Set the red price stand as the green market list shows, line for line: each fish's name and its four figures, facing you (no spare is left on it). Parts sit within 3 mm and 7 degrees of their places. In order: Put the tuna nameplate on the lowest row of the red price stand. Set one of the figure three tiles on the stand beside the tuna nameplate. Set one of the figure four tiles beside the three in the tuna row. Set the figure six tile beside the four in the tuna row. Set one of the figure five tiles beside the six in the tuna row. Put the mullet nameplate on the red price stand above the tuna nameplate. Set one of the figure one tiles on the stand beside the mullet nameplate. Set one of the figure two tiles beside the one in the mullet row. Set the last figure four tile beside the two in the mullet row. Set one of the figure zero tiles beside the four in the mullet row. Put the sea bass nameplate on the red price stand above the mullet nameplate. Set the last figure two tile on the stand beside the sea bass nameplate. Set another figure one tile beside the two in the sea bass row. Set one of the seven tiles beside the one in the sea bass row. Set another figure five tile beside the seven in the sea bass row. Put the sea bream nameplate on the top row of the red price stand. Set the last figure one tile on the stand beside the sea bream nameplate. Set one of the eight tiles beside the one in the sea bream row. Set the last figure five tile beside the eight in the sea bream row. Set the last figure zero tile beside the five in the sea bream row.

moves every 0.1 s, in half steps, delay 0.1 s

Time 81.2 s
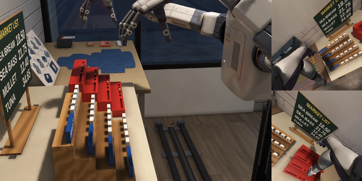C523 R463550549500600500401500490096t515488623i521606624m504606625r487607622l472604602e521550611 L505545448500600500599500510096t515512623i521394624m504394625r487393622l472396602e566530384

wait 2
Ri501500500r500489501l500498501
Ri502500500m501500500r500458494l502476507
Ri502500500m502500500r502437467l506446496
Rm502500500r503449447l507439468
Rr502477457l505461455
Rl501489465
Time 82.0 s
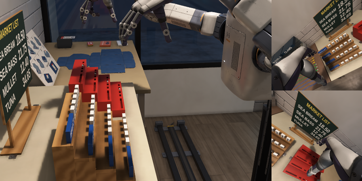C523 R463550549500600500401500490096t515488623i523605624m506606625r489543591l477550598e521550611 L505545448500600500599500510096t515512623i521394624m504394625r487393622l472396602e566530384

Rr500500496l500501484
Rr500500498l500501494
R500506500r500501495l501500497 L500506500
R500520500r500501496e500518500 L500520500e500518500
R500536500r500500498e500536500 L500536500e500536500
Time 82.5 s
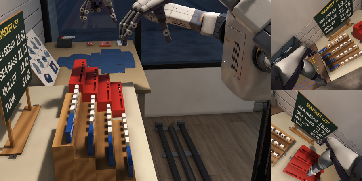C523 R463551549500600500401500490096t515488623i523606624m506606625r490540569l479539561e521550611 L505545448500600500599500510096t515512623i521394624m504394625r487393622l472396602e566531384

R500550500r500500499e500548500 L500550500e500548500
R497552500e501550502 L497552500e500550497
R500550500e501548502 L500550500e499548498
R500540500e500540500 L500538500e500540500
R500522500e499528496 L500522500e500530503
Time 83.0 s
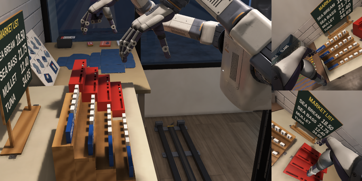C523 R463563549500600500401500490096t515488623i523606624m506606625r490540566l479539560e521561612 L504557448500600500599500510096t515512623i521394624m504394625r487393622l472396602e566542383

L500508500
hold
hold
hold
R501502502
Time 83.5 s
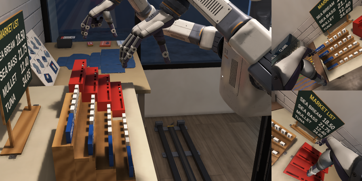C523 R463565549500600500401500490096t515488623i523606624m506606625r490540566l479539560e521564611 L505560448500600500599500510096t515512623i521394624m504394625r487393622l472396602e566545384

B500500502
B500497512
B500493530
B500489547
B499488556
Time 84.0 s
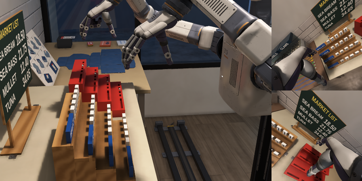C523 R461565544500600500401500486096t515488623i523606624m506606625r490540566l479539560e517565609 L507560445500600500599500514096t515512623i521394624m504394625r487393622l472396602e571545383

B499488555
B499490544
B499494527
hold
hold
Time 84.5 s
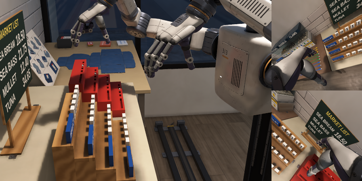C523 R458565523500600500405500469096t515488623i523606624m506606625r490540566l479539560e501565596 L520560433500600500595500531096t515512623i521394624m504394625r487393622l472396602e594546383

hold
hold
hold
R501502494t500510501i500486501m500489500 L502500483
R501506484t500512501i500485501m500488500 L504500462
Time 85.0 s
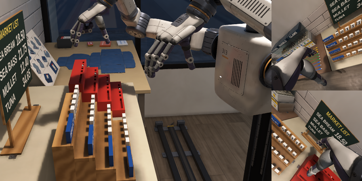C523 R458565523500600500405500469096t515488623i523606624m506606625r490540566l479539560e501565596 L520560433500600500595500531096t515512623i521394624m504394625r487393622l472396602e593546383

R502512469t500513501i501487500m500488500 L505500431
R503516455t500512500i501489500m500488500 L510500407
R507520442500502503500t500513500i500488500m500488500 L511502394
R508524434500504503500t500512500i500488500m500488500 L511502392
R506526428499504506500t500511500i500488500m500488500 L511500392
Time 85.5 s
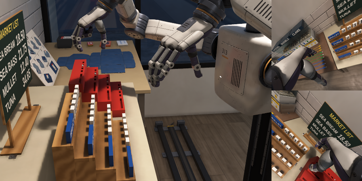C523 R459569515499600500405499470063t515507624i524583626m506587625r490540566l479539560e499565590 L521560415500600500595500531096t515512623i521394624m504394625r487393622l472396602e602553379

R505526426499506506500t500510500i500488500m500488500 L512500393e543524490
R506526425499506506500t500509500i500489500m500488500 L511500394e540520493
R507528427498506507500t500509500i500494500m500493500 L511500399
R507528427498508507500t500508500i500497500m500495500 L510500410
R507528427498508507500t500504500m500496500 L506500428
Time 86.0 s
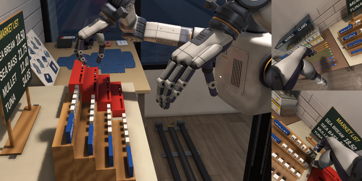C523 R460575496495600499403495474030t515522625i524566626m506569626r490540566l479539560e496566577 L524560388500600501595500531096t515512623i521394624m504394625r487393622l472396602e612559376

R507526427499508508500t500500499i500499500m500499500 L504500449
R506526428499508508500t500505499i500497499m500497499r500500499l500501499 L504500469
R507526427499508508500t500500499i500499500m500499500r501500500 L502500486
R507526427496508508500t500505499i500498499m500497499r500500499
R509528426498508507500t501508498i499496499m500496498r500500497l500500498e509492438
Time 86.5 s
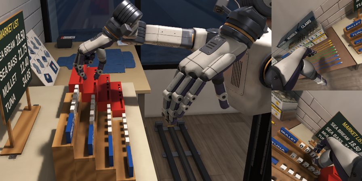C523 R461582477488599499402488482021t515529624i524564625m506565625r490540566l479539559e496566561 L525560376500600500595500531096t515512623i521394624m504394625r487393622l472396602e614561376

R507528427498508507500t501511498i499495499m500495498l501500497e512488436
R507526427499508508500m500496499r500500497e514494429
R506528428498506507500t499493502i501505501m500504502r500500502l500500502
R507532430499504506500r500500502l500500502
R507538432498504504500
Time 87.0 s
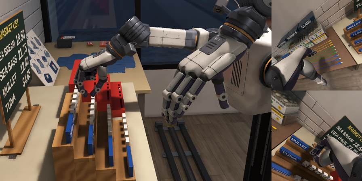C523 R463589458482598498402482489009t516537622i523560624m506561624r490540563l479539557e499565543 L525560376500600500595500531096t515512623i521394624m504394625r487393622l472396602e614561376

R506544438r500500502l500500501e521502444
R505550444500502503500e522492453
R504552459r500500501e518492467
R502554473e510508480
R499550488
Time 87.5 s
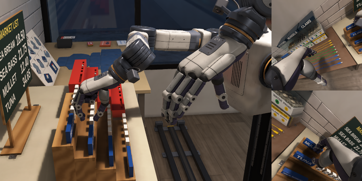C523 R464601443479598499403479491022t515528624i524565625m506565625r490540566l479539559e504565530 L525560376500600500595500531096t515512623i521394624m504394625r487393622l472396602e614561376

R499546496
R500538500 L500500500
R503530500
R501522502
R500514500
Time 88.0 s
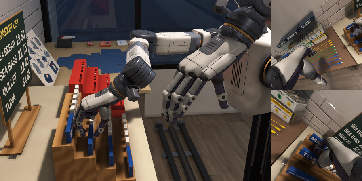C523 R464612441479598498403479491022t515528624i524565625m506565625r490540566l479539559e504570528 L525560376500600500595500531096t515512623i521394624m504394625r487393622l472396602e614561376

R498508501
R500502500
R500500500
hold
hold
Rt500504500i500496500m500495500
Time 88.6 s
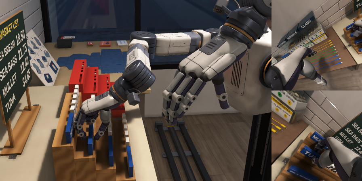C523 R464614441479598498403479491022t515528624i524565625m506565625r490540566l479539559e504571528 L525560376500600500595500531096t515512623i521394624m504394625r487393622l472396602e614561376

R500500500499500498500
Rt500504500i500495500m500495500
Rt500504500i500495500m500495500
R500500500502500499500t500504500i500495500m500495500
R500496500t500504500i500495500m500495500
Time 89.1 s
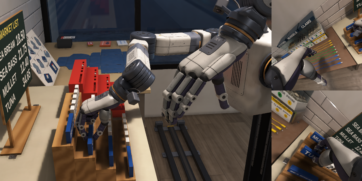C523 R464614441480598498402480491011t515533624i524559625m506559626r490540566l479539559e504571529 L525560376500600500595500531096t515512623i521394624m504394625r487393622l472396602e614561376

R500478500t500499500m500500499
R500454503t501506498i499498499m500497498r500500499
R502422516499500498500t501512496i498497498m500495497r500500497l500500498
R506406538t502517495i498495498m500493498l501500497
R512428579t501515495m500494497r500500497
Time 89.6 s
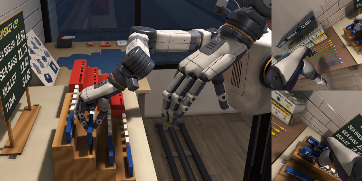C523 R465602443481598498402481491008t515534624i523557625m506557625r490540564l478539558e504566529 L525560376500600500595500531096t515512623i521394624m504394625r487393622l472396602e614561376

R516466614i499493497r500500497l501501498e464484612
R517500635m499493497r500500497l501500498e463506630
R518516637500500497500r500500497l500500498e473512633
R519524638e483518633
R521526637502500496500i499494498r500501497l500500498
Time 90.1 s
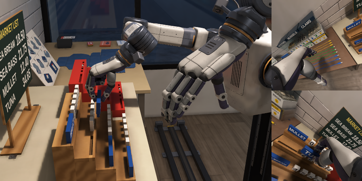C523 R469597473481598497402481491007t515534624i523557625m506557625r490540560l479540554e497562556 L525560376500600500595500531096t515512623i521394624m504394625r487393622l472396602e614561376

R521530637
R520534633l500501498
R520536633r499501498
R518538634502502496500
R520538633
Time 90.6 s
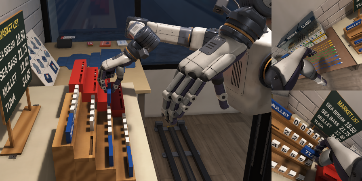C523 R474605507482598498402482491007t515535624i524557625m506557625r490541557l478541552e499567591 L525560376500600500595500531096t515512623i521394624m504394625r487393622l472396602e614561376

R519542631r500502499l500501499
R520542630
R519544628500500497500
R518546624
R517550615
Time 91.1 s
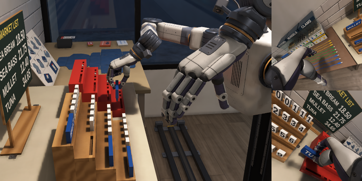C523 R479615541484599498402484491007t515535624i524557625m506557625r490543556l478542551e518575624 L525560376500600500595500531096t515512623i521394624m504394625r487393622l472396602e614561376

R512554586
R509558558
R503550528
R500536507
R499520498
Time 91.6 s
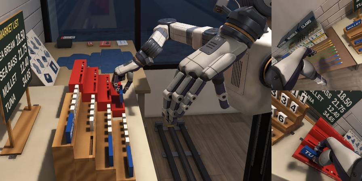C523 R482628557484599498402484491007t515535624i524557625m506557625r490543556l478542551e538579641 L525560376500600500595500531096t515512623i521394624m504394625r487393622l472396602e614561376

hold
Rt500513496
hold
hold
R500500500502498499500
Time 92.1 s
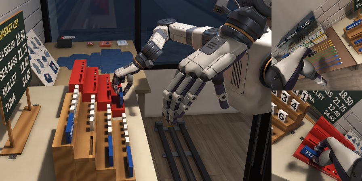C523 R482630557484599499402484491007t515534624i524557625m506557625r490543556l478542551e538579640 L525560376500600500595500531096t515512623i521394624m504394625r487393622l472396602e614561376

R499502498504492495500
R499502498504492495500
R497504500
R500506500502498499500
R500510500
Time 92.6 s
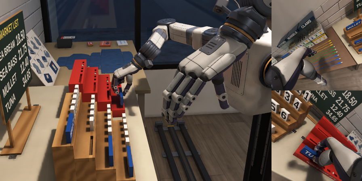C523 R481631557487599500402487487007t515534624i524557625m506557625r490543556l478542551e538579640 L525560376500600500595500531096t515512623i521394624m504394625r487393622l472396602e614561376

R500510500
R500512500
R500512500
R501514502
hold
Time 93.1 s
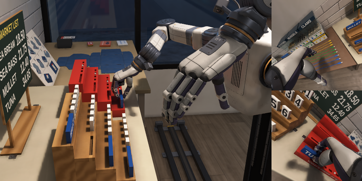C523 R481634557487599501402487486007t515534624i524557625m506557625r490543556l478542551e538580640 L525560376500600500595500531096t515512623i521394624m504394625r487393622l472396602e614561376

hold
hold
Rt500508498i500497499m500497499
Rt500501500i500499500m500499500
R500500500499500498500t500498500i500502500m500502500
R499498498t500496500i500504500m500504500
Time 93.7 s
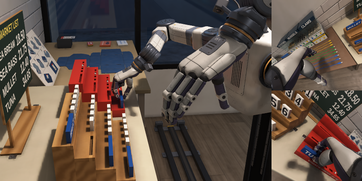C523 R482634557487599500402487487009t515534624i524557625m506557626r490543556l478542551e538580640 L525560376500600500595500531096t515512623i521394624m504394625r487393622l472396602e614561376

R499480496t500495500i500507500m500508500r500499502l500499501
R500458487m500507500r500498504l500498504
R504432459t500498500r500497505l500499503
R507414430500500503500r500499506l501499505e427476450 Le500500500
R502408406501502504500
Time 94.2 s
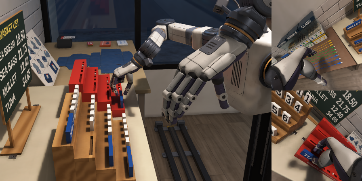C523 R482627554488599500402488487022t515528624i524565625m506565625r490541560l478540554e535579638 L525560376500600500595500531096t515512623i521394624m504394625r487393622l472396602e614561376

R489412396499504506500r500500504l500500503
R476426388498504507500l500500502
R462442383498502507500r500500502
R453464378498502507500
R447482377498502507500r500500501l501500501e436482378
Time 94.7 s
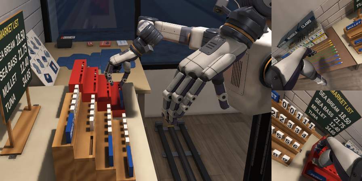C523 R478606527483598499402483489022t515528624i524565625m506565625r490540565l478540558e510571614 L525560376500600500595500531096t515512623i521394624m504394625r487393622l472396602e614561376

R436500383e450486385
R427512397e464498399
R439530426
R459542453
R479544478
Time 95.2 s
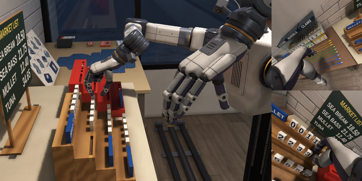C523 R462607500480598499402480490022t515528624i524565625m506566625r490540566l479540559e498569587 L525560376500600500595500531096t515512623i521394624m504394625r487393622l472396602e614561376

R491536494
R498520501
hold
hold
hold
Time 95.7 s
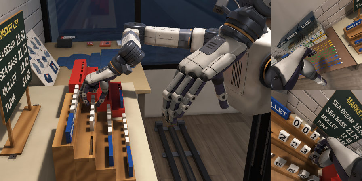C523 R459614497480598498403480490022t515528624i524565625m506566625r490540566l479540559e497573584 L525560376500600500595500531096t515512623i521394624m504394625r487393622l472396602e614561376

Rt500505500i500495500m500495500
hold
Rt500505500i500495500m500495500
Rt500505500i500495500m500495500
R500500500499502498500t500504500i500495500m500495500
R500496500t500500499i500497500m500494500
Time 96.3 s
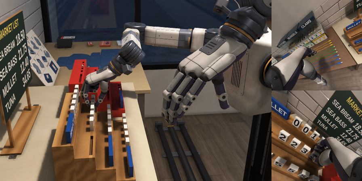C523 R459614497480598498403480490011t515533625i524559625m506560626r490540566l479540559e497573584 L525560376500600500595500531096t515512623i521394624m504394625r487393622l472396602e614561376

R500478500500500497500t500505498i499498499m500498498
R498452501t501511496i499497498m500497497r500500498l500500498
R500414507t502517495i499495498m500496497r500500497
R506392521i499494498l500500497
R516408561t501514496m500494498r500500497
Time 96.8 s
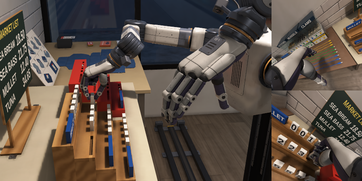C523 R459605498481598498402481491008t515535624i524558625m506558625r490540565l479540558e497568584 L525560376500600500595500531096t515512623i521394624m504394625r487393622l472396602e614561376

R525446599500500497500i498493497r500500497l501501498
R530496626m499493497r500500497l501501498
R530530630500498497500
R530548630501498494500r500500497l500500498
R532550626
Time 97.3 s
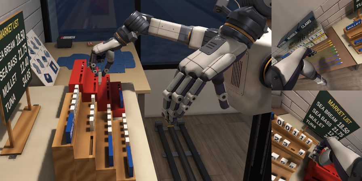C523 R465595522482598498402482490007t515535624i523558625m506558625r490540561l479541554e506566607 L525560376500600500595500531096t515512623i521394624m504394625r487393622l472396602e614561376

R532550626502500496500m500494497r500501497l500500498
R532550626502500496500
R530550630
R530552630500500497500i499494498r499501499l500501499
R530560623500500497500
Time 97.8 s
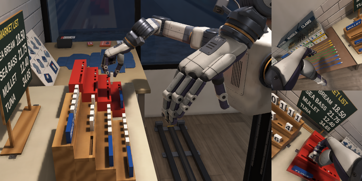C523 R474607554486599499402485489007t515535624i523558625m506557625r490541557l479541552e532575636 L525560376500600500595500531096t515512623i521394624m504394625r487393622l472396602e614561376

R527568610500500497500
R521574577r500501499
R511576544
R503562518
R499544506
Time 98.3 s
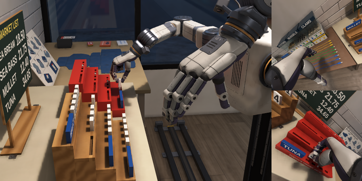C523 R480625578487599499401487489007t515535624i523558625m506558625r490542556l478542551e559577649 L526560376500600500595500531096t515512623i521394624m504394625r487393622l472396602e614561376

R500522500
hold
hold
hold
R499500498
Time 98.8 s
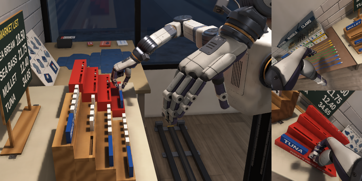C523 R480631579487599499401487489007t515535624i523558625m506558625r490542556l478542551e560577649 L525560376500600500595500531096t515512623i521394624m504394625r487393622l472396602e614561376

R500502500499500498500
R500504500498498494500
R501506502
R500508500499498496500
R500512500
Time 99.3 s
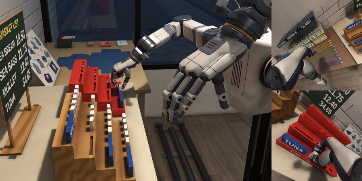C523 R480632578490599498401490489007t515535624i523558625m506557625r490542556l478542551e559577649 L525560376500600500595500531096t515512623i521394624m504394625r487393622l472396602e614561376

R500512500
R500512500
R500512500
R500508500
hold
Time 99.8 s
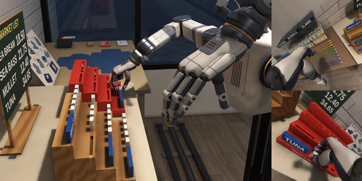C523 R480635578491600498401490488007t515535624i523558625m506557625r490542556l478542551e559577649 L525560376500600500595500531096t515512623i521394624m504394625r487393622l472396602e614561376

hold
Rt501511496i500495498m500496498
Rt500504499i500498500m500498500
Rt500499500i500501500m500501500
R500496500502500499500t500497500i499503500m500503500
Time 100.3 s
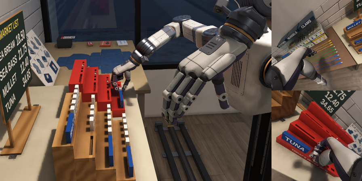C523 R480635578491600498401490488008t515535624i524558625m506558625r490542556l478542551e559577649 L525560376500600500595500531096t515512623i521394624m504394625r487393622l472396602e614561376

R500480497t500495500i500505500m500505500
R502458489t500494500i500506500m500506500r500498503l500499503
R512442456t500496500i500504500r500498506
R523440418r500500505l501497504
R525456384500500503500r500500503l501499504
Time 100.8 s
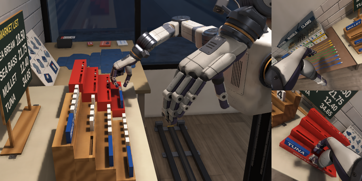C523 R482626573491600498401491488021t515528624i523565625m506565625r490540560l478540554e557577648 L526560376500600500595500531096t515512623i521394624m504394625r487393622l472396602e614561376

R518472368500502503500r500500502l500499504e365498437 Le500500500
R506484365501502504500r500500502e351492412
R494486362499500506500r500500502l500500502e354492392
R488488361499500506500r500500502e365496374
R488488361499502506500r500500502l501500501e381494362
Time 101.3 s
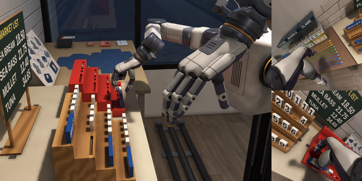C523 R483620539487599498401487489022t515528624i523565625m506565625r490541564l478539559e524577630 L525560376500600500595500531096t515512623i521394624m504394625r487393622l472396602e614561376

R488488361500502507500e399490356
R488488361500500507500
R490486360499500506500
R491486362499500506500
R488486361499500506500
